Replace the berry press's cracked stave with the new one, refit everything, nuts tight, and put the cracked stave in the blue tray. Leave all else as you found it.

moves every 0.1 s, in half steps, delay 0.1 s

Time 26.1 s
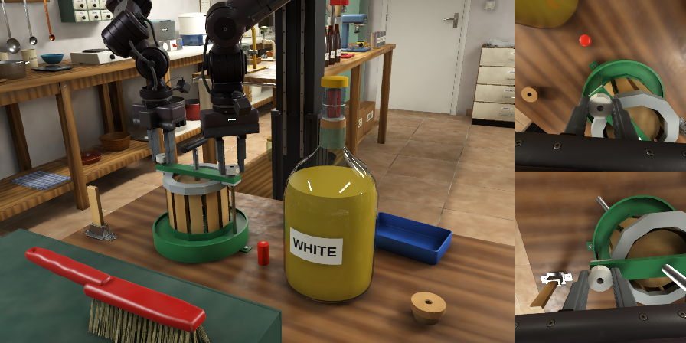C520 R445582489500600500588500452029e419499557 L485582467500600500404500472029e547472471

hold
hold
R501498502500452500500 L500500503500452500500
R501498502500406500500 L500500503500406500500
R501498502498390501500 L501500502500390500500
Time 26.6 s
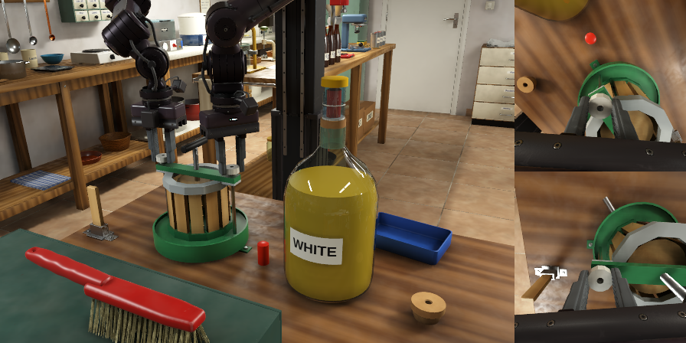C520 R445582489500600500597500476029e418498556 L485582467500600500414500449029e548473471

R501498502498388501500 L501500502500388500500
R501498502500388500500 L501500502500386500500
R501498502500390500500e490470483 L502498503500388500500
R501498502498390501500 L502498503500388500500
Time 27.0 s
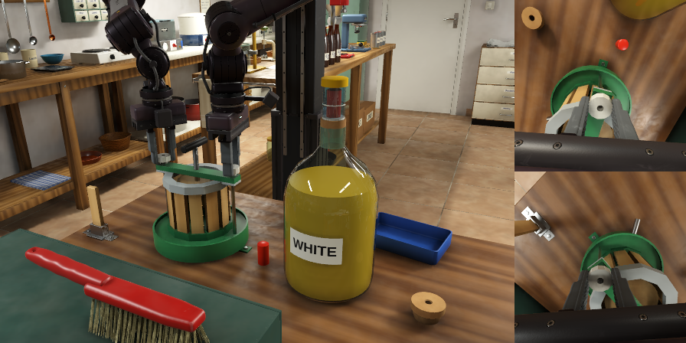C520 R445582489500600500583500556029e416493554 L485582467500600500481500402029e551479473

R501498502498388501500 L501498504500388500500
R501498502500388500500 L501498504500388500500
R501498502500388500500 L501498504500388500500
R501498502500388500500 L501498504500390500500
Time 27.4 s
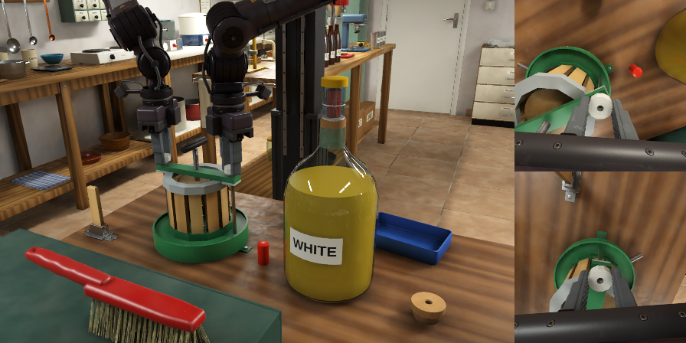C520 R445582489500600500513500599029e414487551 L485582467500600500561500421029e553485475

R501498502500388500500 L501498504500390500500
R501498502499390498500 L501498504500388500500
R501498502499390498500e500468477 L501498504500388500500
R501498502500388500500 L501498504500388500500
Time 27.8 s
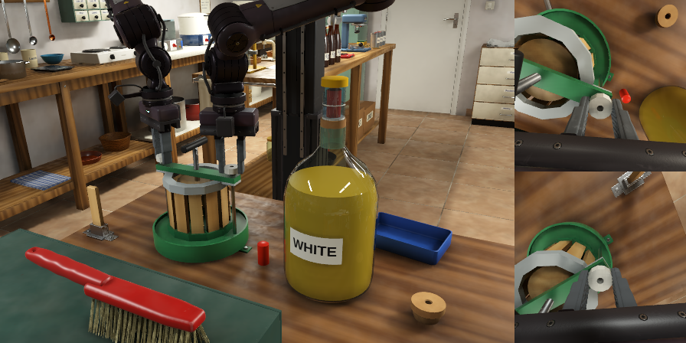C520 R445582489500600500434500576029e413482548 L485582467500600500600500493029e555491478

R501498502499388498500 L501498504500388500500
R501498502499390498500 L501498504500390500500
R501498502500388500500 L501498504500390500500
R501498502500388500500 L501498504500388500500
